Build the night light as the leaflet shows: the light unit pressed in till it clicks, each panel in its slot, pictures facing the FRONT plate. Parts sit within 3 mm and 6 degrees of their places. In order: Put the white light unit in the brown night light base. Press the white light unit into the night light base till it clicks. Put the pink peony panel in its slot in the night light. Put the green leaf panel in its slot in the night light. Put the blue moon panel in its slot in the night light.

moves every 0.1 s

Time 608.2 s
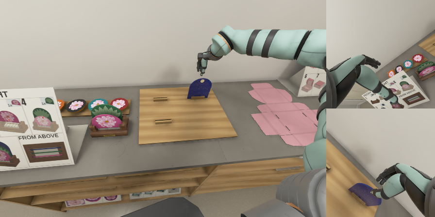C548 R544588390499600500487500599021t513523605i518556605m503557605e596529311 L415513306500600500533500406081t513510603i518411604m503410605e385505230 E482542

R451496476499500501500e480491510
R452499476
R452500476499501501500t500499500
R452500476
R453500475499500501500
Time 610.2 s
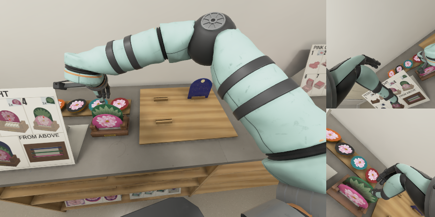C548 R446590340495600494490505599021t513522604i518556605m503557605e524526316 L415514306500600500533500406081t513510603i518411604m503410605e386505230 E482542

hold
R502498500500500501500
hold
hold
hold
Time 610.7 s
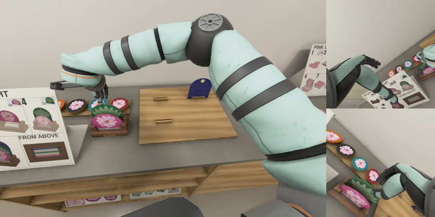C548 R445590340494600494490505599021t513522604i518556605m503557605e523526316 L415513306500600500533500406081t513510603i518411604m503410605e385505230 E482542

hold
R503499500
hold
hold
R502498499
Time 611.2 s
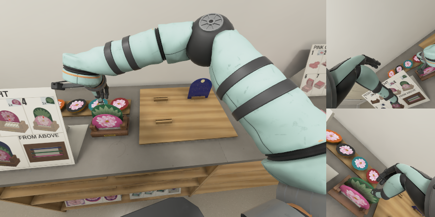C548 R445590340494600494490505599021t513522604i518556605m503557605e523526316 L415513306500600500533500406081t513510603i518411604m503410605e385505230 E482542

hold
R501501499
R501506498
R501511498
R500515498
R500514499
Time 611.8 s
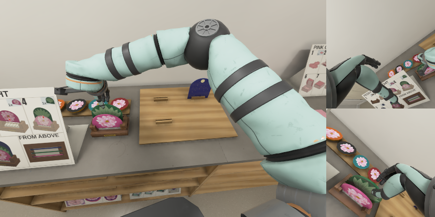C548 R445596339494600494490505599021t513522604i518556605m503557605e522529317 L415514306500600500533500406081t513510603i518411604m503410605e385505230 E482542

R501511499
R501507499
hold
hold
hold
Rt500508500i501495500m500495501
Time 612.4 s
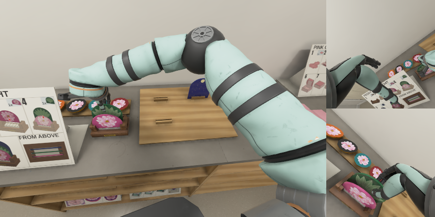C548 R445599339494600494489505599021t513523605i518556605m503556605e522531317 L415513306500600500533500406081t513510603i518411604m503410605e385505230 E482542

hold
Rt501509500i500495500m500495501
Rt501509499i499494499m500494500
Ri499493499m500494499
Rt501504499i499493498
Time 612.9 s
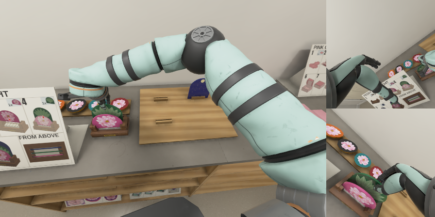C548 R445599339494600494490505599002t513533604i518548605m503548606e522531317 L415514306500600500533500406081t513510603i518411604m503410605e385505230 E482542

Rt501506498i500492497m500496498
Rt501509497i500491497m501494498
Rt501511496i500491496m501493497
Rt500513495i499491496m501493497
Rt500515494i498491496m500493496
Rt500517494
R501497498
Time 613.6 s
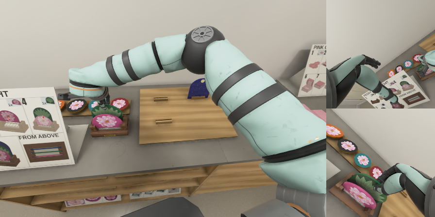C548 R445599339494600494489505599000t513533605i517546604m504546605e522531317 L415514306500600500533500406081t513510603i518411604m503410605e386505230 E482542

R499494497502500497500
R496491497503500494500
R494489496504500493500
R494488496504500492500
R495489497503500492500
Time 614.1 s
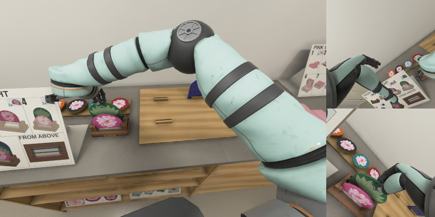C548 R442595338506600500490500599000t513533605i517546605m503546605e515528312 L415514306500600500533500406081t513510603i518411604m503410605e386505230 E482542

R496490497502500493500
R498494498501500495500
hold
hold
hold
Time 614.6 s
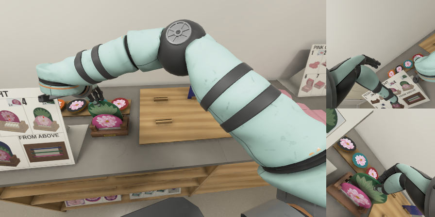C548 R441593338512599501490500599000t513533605i517546605m503546605e510527308 L415514306500600500533500406081t513510603i518411604m503410605e386505230 E482542

R501498499500499501500
R501498500498497502500
R501500500497496502500
R501502500
R501503499
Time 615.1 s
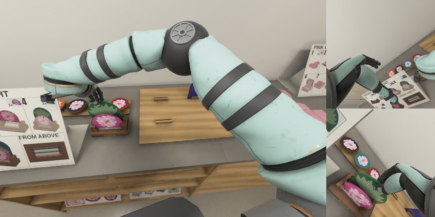C548 R440594338510599499486502599000t513533605i517546605m503546605e512528310 L415513306500600500533500406081t513510603i518411604m503410605e386505230 E482542

R500503499
R500503499500500501500
R501502499
R503502499500500502500
R504503499500500502500
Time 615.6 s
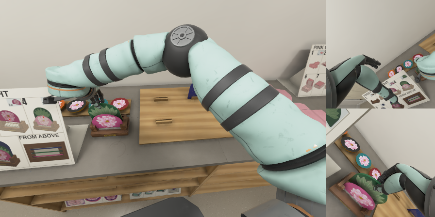C548 R440597338508600499486502599000t513533605i517546605m503546605e512529310 L415514306500600500533500406081t513510603i518411604m503410605e386505230 E482542

R504504499500500502500
R504503500500500502500
R504503500500500502500
R503503499500500502500
R503504499
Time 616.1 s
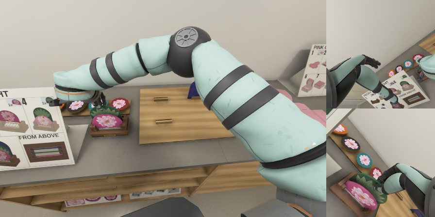C548 R441600338505600499486502599000t513533605i517546605m503546605e514531312 L415514306500600500533500406081t513510603i518411604m503410605e386505230 E482542

R503504499499500501500
R502503499
hold
hold
hold
R502499499t499502499i500495498m500499500
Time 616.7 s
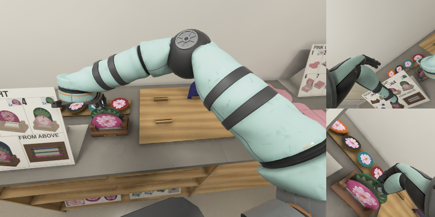C548 R442602338504600498486503599000t513533605i517546605m503546605e515532313 L415514306500600500533500406081t513510603i518411604m503410605e386505230 E482542

Rt500501500i500499500m500499500
R501498500t500499500i500501500m500501500
Rt500499500i500502500m500502500
Ri500503500m500503500
Rt500498500i500503500m500503500
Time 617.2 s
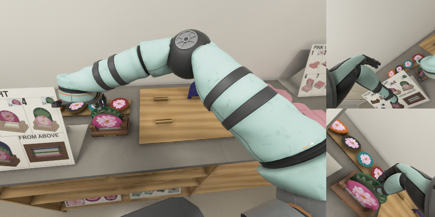C548 R442602338504600498486503599005t513531605i517549605m503548606e515532313 L415514306500600500533500406081t513510603i518411604m503410605e386505230 E482542

Rt500491499i500509500m500508499
Rt500486499i500514500m500512499
R502498499m500512500
Rt500492500i501506501
hold
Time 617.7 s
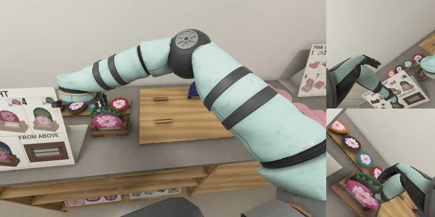C548 R442602338504600498486503599033t513517604i517562605m503562605e515532313 L415513306500600500533500406081t513510603i518411604m503410605e386505230 E482542

Rm500501500
R501498499
R501496499
R502490499e503499501
R502482499
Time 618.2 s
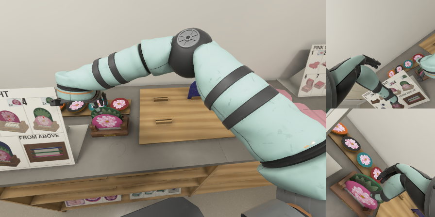C548 R442599338504600498485503599034t512516605i518562606m503562605e515532313 L415514306500600500533500406081t513510603i518411604m503410605e386505230 E482542

R508476503501500501500
R519471508
R531475513
R542486519
R548495522500501500500
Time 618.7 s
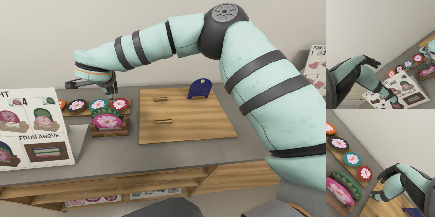C548 R456589346503600499486501599034t512516605i518562606m503562605e528523317 L415514306500600500533500406081t513510603i518411604m503410605e385505230 E482542

R549499522
R549500522
R548501522500500500500e545504508
R549501522
R549501522
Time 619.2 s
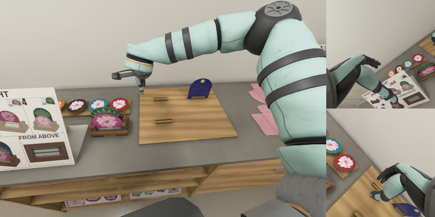C548 R483590359502600499486501599034t512516605i518562606m503562605e553522322 L415514306500600500533500406081t513510603i518411604m503410605e385505229 E482542

R548502522500501500500
R548502522
R548501522500500501500
R548501522
R548501522
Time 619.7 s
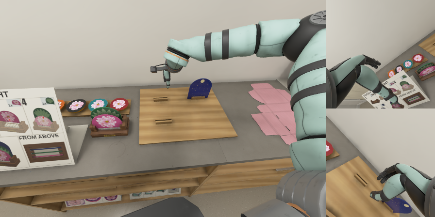C548 R509591372501600499486501599034t512516605i518562606m503562605e575525320 L415514306500600500533500406081t513510603i518411604m503410605e385505229 E482542

R548501522501501500500
R548501521
R548501522
R547502522
R547501521
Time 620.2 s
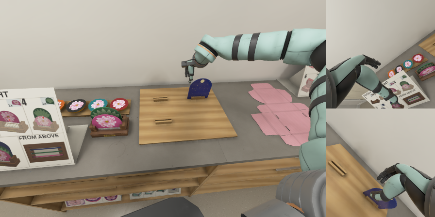C548 R535593385501600499487501599034t512516605i518562606m503562605e591528314 L415514306500600500533500406081t513510603i518411604m503410605e385505229 E482542

R546501520501500501500
R543501520
R535500516
R525499511500501500500
R514499506
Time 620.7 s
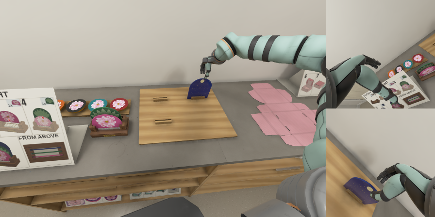C548 R554594394499600499487501599034t512516605i518562606m503562605e597532311 L415514306500600500533500406081t513510603i518411604m503410605e385505229 E482542

R505498501
hold
hold
hold
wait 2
R498498499
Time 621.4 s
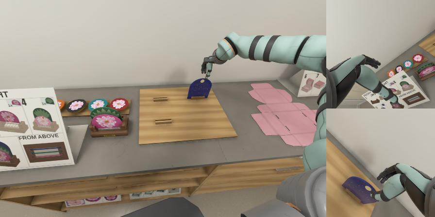C548 R554594395500600500488500599034t512516605i518562606m503562605e598532311 L415514306500600500533500406081t513510603i518411604m503410605e385505229 E482542

hold
hold
hold
R500504498t500506500i500494500m500495500
R500509498
R500513499m500495500
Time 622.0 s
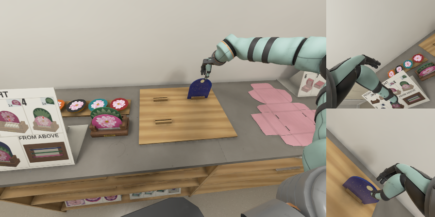C548 R554596395500600500487500599026t513520605i518558606m503559605e597533312 L415514306500600500533500406081t513510603i518411604m503410605e385505230 E482542

R500516499t500503499i500496499m500499500
R499513499t501508498i500494498m500498499
R500509499t500501500i500501500m500499500
R500504498i500502500
R500500498i500503501
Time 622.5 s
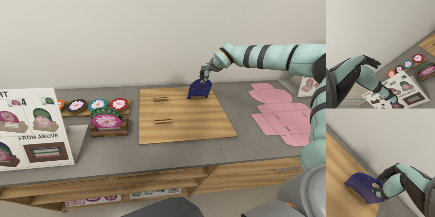C548 R554603395500600500487500599019t513524604i518555605m503556605e597535313 L415514306500600500533500406081t513510603i518411604m503410605e385505229 E482542

hold
Rt500499500
Rt501506500i500495500m500495500
Rt500508500m500495501
Rt500508500i500495500m500495501
Rt501509499i500494499m500495500
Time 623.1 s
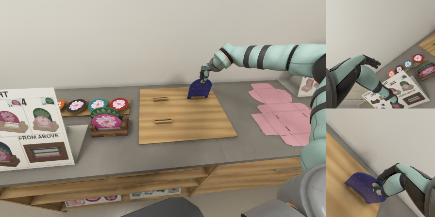C548 R554603395500600500488500599010t513529604i518551606m503552606e597535313 L415514306500600500533500406081t513510603i518411604m503410605e385505229 E482542

Ri500493498m500494499
Ri500493498
Rt500505499i499493498m500496499
Rt500508498i499493498m500495499
Rt500512497i499493498m500494499
Rt501515495i499492497m501493498
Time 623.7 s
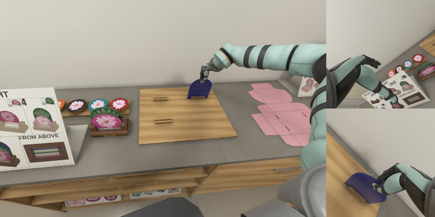C548 R554603395500600500487500599001t513533605i518546605m503546606e597535313 L415514306500600500533500406081t513510603i518411604m503410605e385505229 E482542

Rt501515494i499491496m501493497
Rt500514494m501493496
hold
R500497499
R499488498
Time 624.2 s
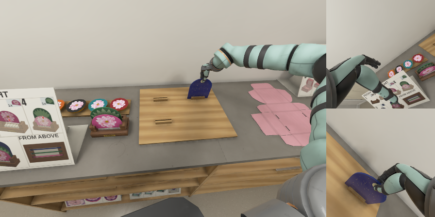C548 R554602395500600500488500599000t513533605i517546605m504546606e597535313 L415514306500600500533500406081t513510603i518411604m503410605e385505229 E482542

R496479497
R481476490
R465476483
R456479480500500499500
R452484479e480486508
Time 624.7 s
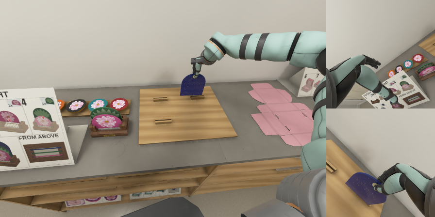C548 R538591388500600500488500599000t513533605i517546605m504546606e594530313 L415514306500600500533500406081t513510603i518411604m503410605e385505230 E482542

R451488478500500499500
R452489478
R453489478500501499500
R452489478
R452489478
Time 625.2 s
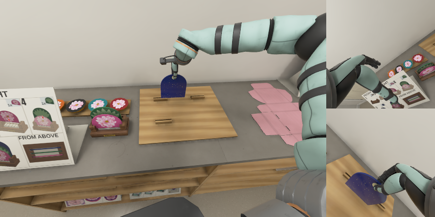C548 R512586375502600500489500599000t513533605i517546605m504546606e580523318 L415513306500600500533500406081t513510603i518411604m503410605e385505229 E482542

R453490478
R452490478
R452490478500500499500
R453489478
R453489478
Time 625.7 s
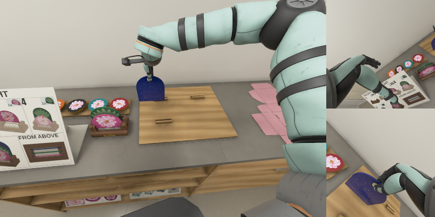C548 R485581363503600500489500599000t513533605i517546605m504545606e560519320 L415513306500600500533500406081t513510603i518411604m503410605e385505229 E482542

R453490478
R453490478500500499500
R453490478
R453492477
R454495478501500500500
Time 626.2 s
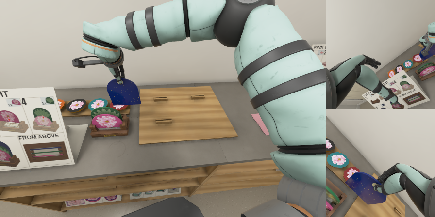C548 R459577351505600500489500599000t513533605i517546605m504545606e535516317 L415514306500600500533500406081t513510603i518411604m503410605e385505229 E482542

R455499479
R458507480501500500500
R465514483
R479517489
R492516495
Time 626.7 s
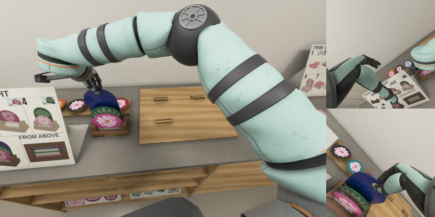C548 R441584343506600501489500599000t513533605i517546605m504545606e515522309 L415514306500600500533500406081t513510603i518411604m503410605e386505230 E482542

R500508499
R502501500
R502499499500500500500
hold
hold
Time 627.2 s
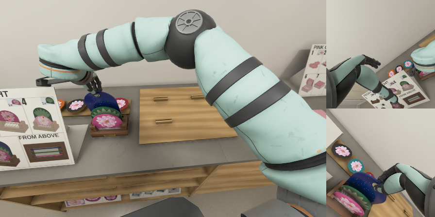C548 R440585343506600501489500599000t513533605i517546605m504545606e513524309 L415513306500600500533500406081t513510603i518411604m503410605e385505230 E482542

R502499499500498500500
R504501498500497500500
R505502498500497500500
R504502499
R502502499
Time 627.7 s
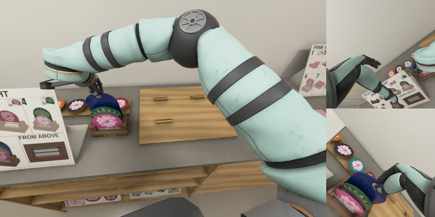C548 R441587342506600501486500599000t513533605i517546605m504545606e515524310 L415513306500600500533500406081t513510603i518411604m503410605e385505230 E482542

R501503499
R500503499
R500503499
R501503499500500501500
R503502499500500502500
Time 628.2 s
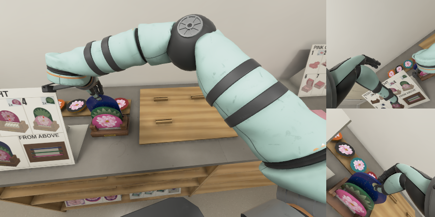C548 R441590342505600501486500599000t513533605i517546605m504545606e514526311 L415514306500600500533500406081t513510603i518411604m503410605e386505230 E482542

R504502499500500502500
R504503499500500502500
R504503499500500502500
R504503499500500502500
R504503499500500502500
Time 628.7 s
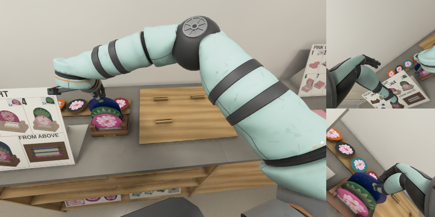C548 R442593342502600501486499599000t513533605i517546605m504545606e517527312 L415514306500600500533500406081t513510603i518411604m503410605e386505230 E482542

R504503499
R504503499501500501500
R503504499501500502500
R502503498
hold
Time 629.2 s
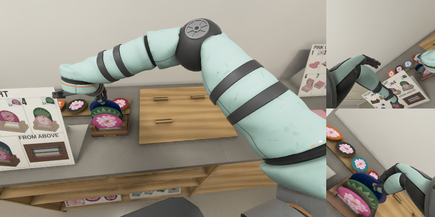C548 R443595342499600502485498599000t513533605i517546605m504545606e518528314 L415514306500600500533500406081t513510603i518411604m503410605e385505230 E482542

R501499499
hold
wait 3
R503499499
hold
hold
